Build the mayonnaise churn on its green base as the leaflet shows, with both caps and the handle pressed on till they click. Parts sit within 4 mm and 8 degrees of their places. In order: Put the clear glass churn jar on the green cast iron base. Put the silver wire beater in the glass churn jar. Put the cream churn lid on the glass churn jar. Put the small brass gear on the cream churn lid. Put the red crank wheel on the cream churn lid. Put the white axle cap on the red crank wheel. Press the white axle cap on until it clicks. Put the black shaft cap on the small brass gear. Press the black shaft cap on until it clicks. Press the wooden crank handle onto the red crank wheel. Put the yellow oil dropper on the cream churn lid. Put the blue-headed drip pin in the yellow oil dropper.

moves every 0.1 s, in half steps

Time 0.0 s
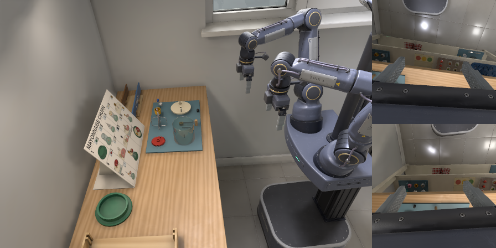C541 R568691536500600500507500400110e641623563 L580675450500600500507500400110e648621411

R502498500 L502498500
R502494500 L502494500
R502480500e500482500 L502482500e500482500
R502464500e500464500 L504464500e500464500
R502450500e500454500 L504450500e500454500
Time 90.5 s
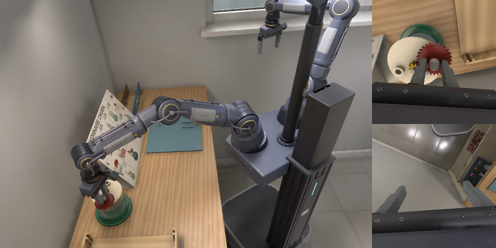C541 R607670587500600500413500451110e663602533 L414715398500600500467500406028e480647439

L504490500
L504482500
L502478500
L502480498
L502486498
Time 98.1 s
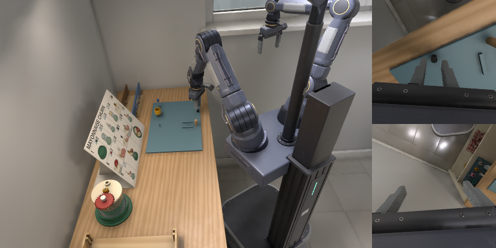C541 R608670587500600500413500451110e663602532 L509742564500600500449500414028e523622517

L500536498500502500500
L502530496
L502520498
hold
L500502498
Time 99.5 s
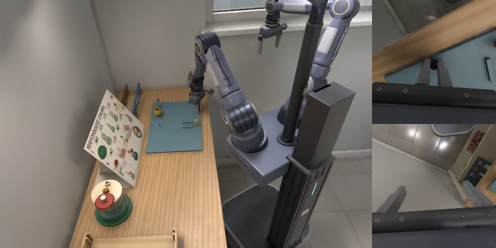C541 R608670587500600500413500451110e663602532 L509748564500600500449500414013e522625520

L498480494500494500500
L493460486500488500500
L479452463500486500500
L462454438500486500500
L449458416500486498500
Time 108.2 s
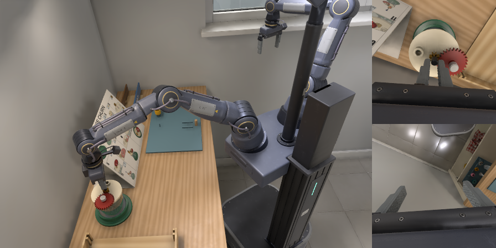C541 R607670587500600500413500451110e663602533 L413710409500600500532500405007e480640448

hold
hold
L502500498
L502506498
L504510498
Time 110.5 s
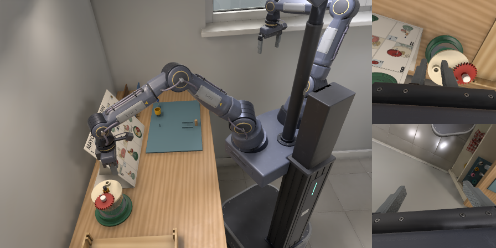C541 R608670587500600500413500451110e663602533 L423705423500600500519500402026e492622458

L572506595500514500500
L572508593500514498500
L574512595502514498500
L572514593500514498500
L572514593500514500500
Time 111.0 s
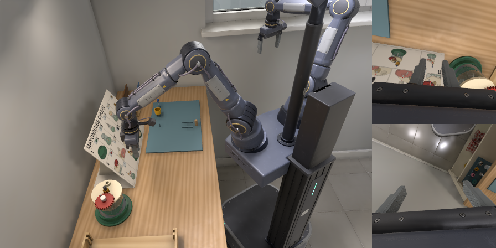C541 R607670587500600500413500451110e663602533 L443708449500600500506500400030e509609461

L572514593500514500500
L572516593502514500500
L570518591502514498500
L570520591500514498500
L570520591500514500500
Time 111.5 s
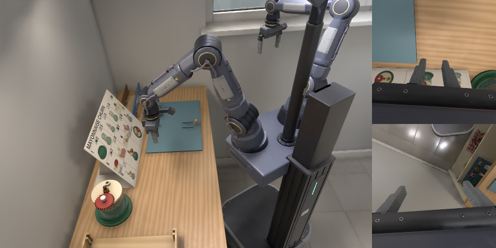C541 R607670587500600500413500451110e663602533 L459712471500600500494500400030e519604458

L572520595500516500500
L568520591502514500500
L568522591502514500500
L572524593500514498500
L572524593500516498500
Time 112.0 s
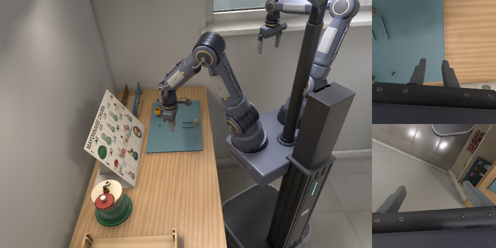C541 R607670587500600500413500451110e663602533 L479719498500600500480500402030e519603462

L570526593500514500500
L570526591502514500500
L568528589502514500500
L568530589502514500500
L561530581500514500500
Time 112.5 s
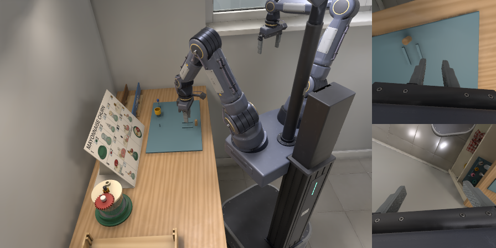C541 R607670587500600500413500451110e663602533 L494725519500600500469500405030e518605479

L553530572500516500500
L542530554502516498500
L530528537502514498500
L515518519
hold
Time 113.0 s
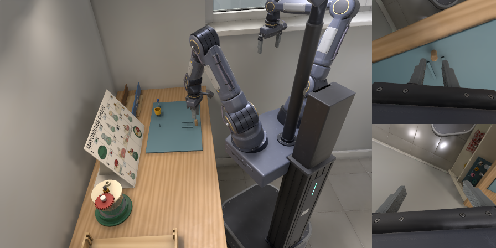C541 R608670587500600500413500451110e663602532 L506733535500600500457500410030e518610493

hold
hold
hold
hold
L498500496
hold
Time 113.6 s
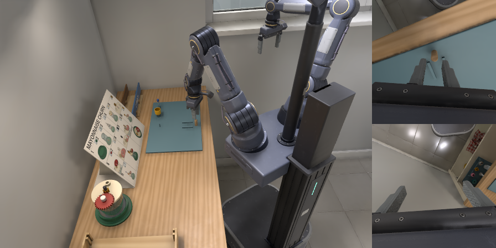C541 R608670587500600500413500451110e663602532 L505734534501600500457500410030e517610493

hold
hold
L502514498
L502530498500502502500
L500540498
L500540498
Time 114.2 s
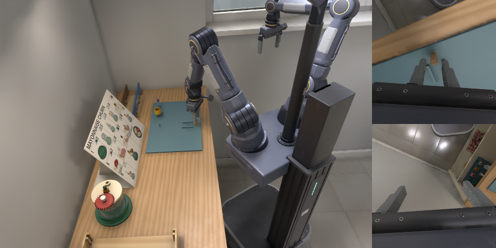C541 R608670587500600500413500451110e663602532 L506739534500600500456500410030e516612497

L500534498
L502522498
hold
L500502498
hold
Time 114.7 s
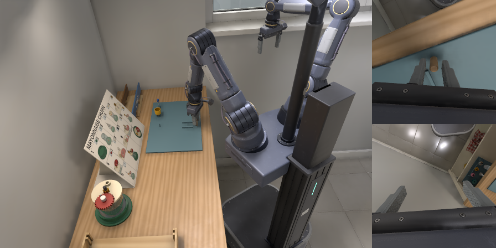C541 R608670587500600500413500451110e663602532 L506744534500600500456500410030e515615501

L500500500500500500477
hold
hold
L502498498
hold
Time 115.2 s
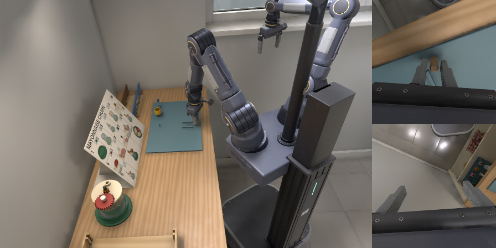C541 R608670587500600500413500451110e663602532 L505744534500600500456500410018e515615501

hold
hold
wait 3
L498480496
L492462488
L479454467
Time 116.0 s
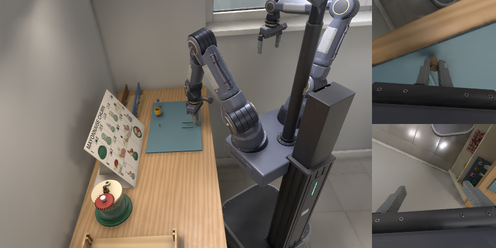C541 R608670587500600500413500451110e663602532 L505740534500600500456500410015e516613498

L462458444
L447460426
L440464413
L436466409
L440468411500498500500
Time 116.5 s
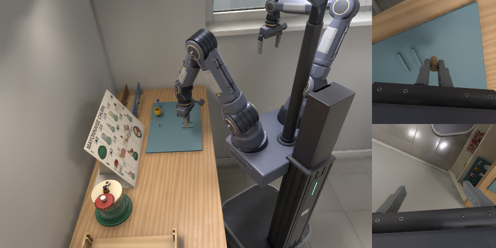C541 R608670587500600500413500451110e663602532 L493732518500600500456500410015e514607478

L438468411
L438470411
L438472411
L438472411
L438472411
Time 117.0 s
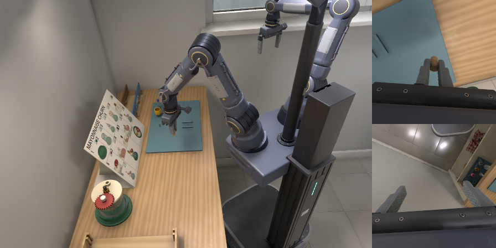C541 R607670587500600500413500451110e663602533 L476723493500600501457501410015e516605462

L438472411
L438474411
L436474409
L438476411
L436474409500498500500
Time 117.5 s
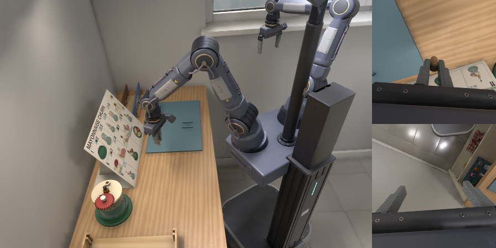C541 R607670587500600500413500451110e663602533 L459717470500600501457501410015e516605458

L438476409
L436476409
L438478411
L438478411
L438478409
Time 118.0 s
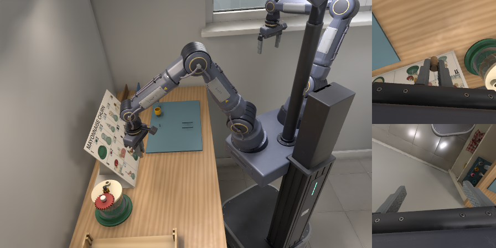C541 R607670587500600500413500451110e663602533 L442711447501600501458501409015e507610458

L438478411
L438480411
L438482411
L438482409498498502500
L438482409
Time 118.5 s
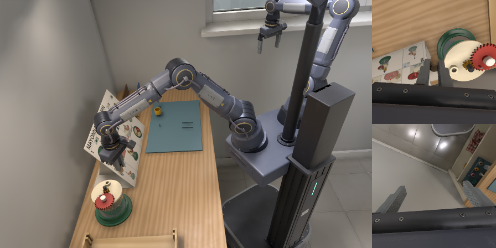C541 R607670587500600500413500451110e663602533 L425706424501600500458501409015e493622454

L439484413
L441488416
L447492426
L458498440
L472504459
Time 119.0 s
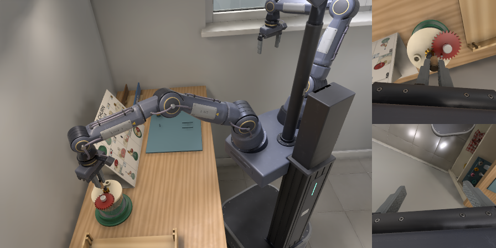C541 R607670587500600500413500451110e663602533 L411704405501600500458500409015e480643441

L485512475
L494512490
L500508498
hold
L502500500
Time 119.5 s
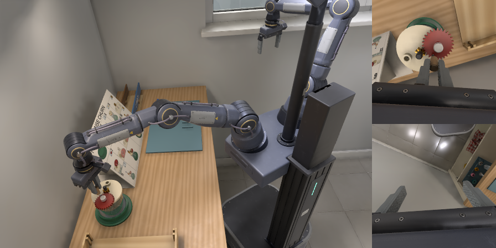C541 R607670587500600500413500451110e663602533 L409707402500600500458500409015e479650438

hold
hold
hold
hold
L506496500
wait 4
L504502502
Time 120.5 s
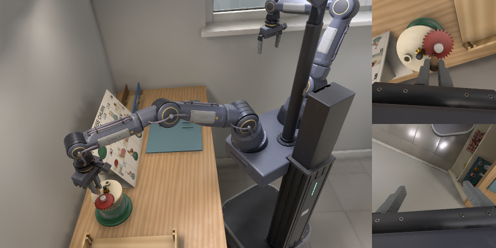C541 R607670587500600500413500451110e663602533 L409707402500600500458500409015e479649438

L506506502
L506508502
L504508500
L502508498
L502510498
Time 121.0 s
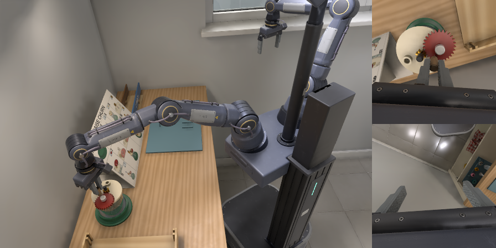C541 R607670587500600500413500451110e663602533 L410709402500600500458500409015e479648439

L504510498
L504510500
L504516500
L504520500
L502500500500500500500
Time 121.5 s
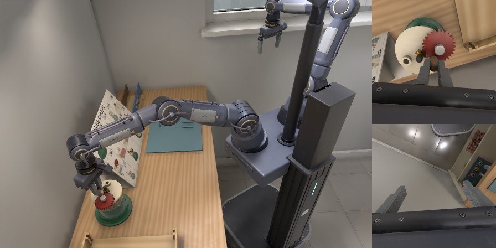C541 R608670587500600500413500451110e663602533 L410710402499600499458499409015e479648439

L502500500502500498500
hold
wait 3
L504498498
hold
L506494500
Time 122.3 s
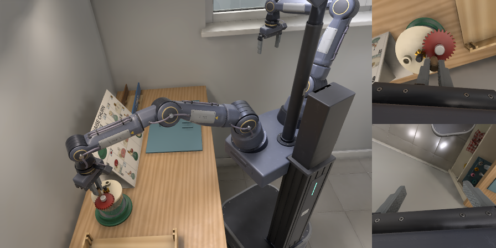C541 R607670587500600500413500451110e663602533 L410710402500600500458500409015e479648439

L504494500
hold
L502500496
L504506498
L504508498
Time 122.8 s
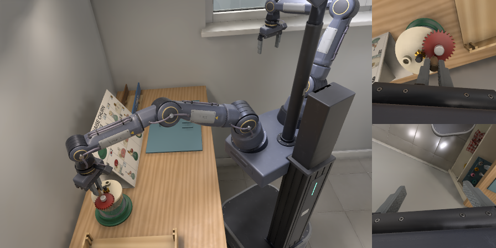C541 R607670587500600500413500451110e663602533 L410710402500600500458500409015e479648439

L502510500
L502512500
L502518500
L500522500
L500510500
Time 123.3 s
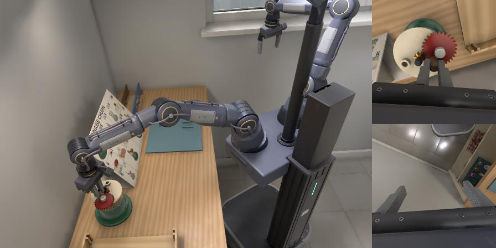C541 R607670587500600500413500451110e663602533 L410713402500600500458500409015e479649439

L502508500
L502512500
hold
L502512500
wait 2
L502506500
L502502500500500498510
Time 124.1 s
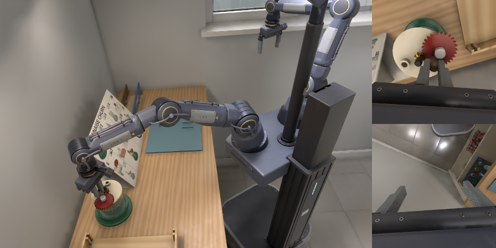C541 R608670587500600500413500451110e663602533 L410713402500600500458500409015e479649439

hold
L502500500
hold
L504490498
L504470498
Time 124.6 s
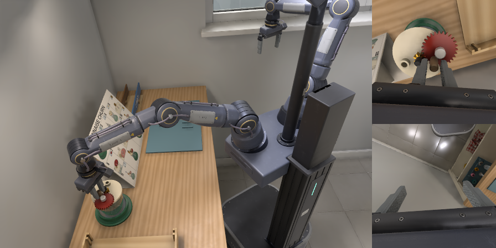C541 R607670587500600500413500451110e663602533 L410714402500600500458500409025e478649439

L504444502500500500526
L507422522
L514416547500502502500
L523432575500504502500
L528456593500504500500
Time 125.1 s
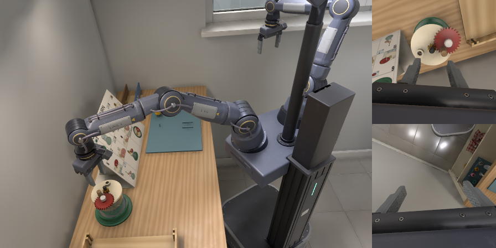C541 R607670587500600500413500451110e663602533 L412697410500600500457500410051e483638444

L532474607502504498500
L532486607500504500500
L532496607500504500500
L532500607500504500500
L532504609
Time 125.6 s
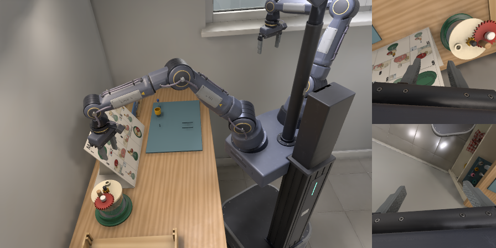C541 R607670587500600500413500451110e663602533 L419694438500600500454500411051e494621458

L531506611500504500500
L532510607500504500500
L532512605502506500500
L532514607
L530516605500504498500
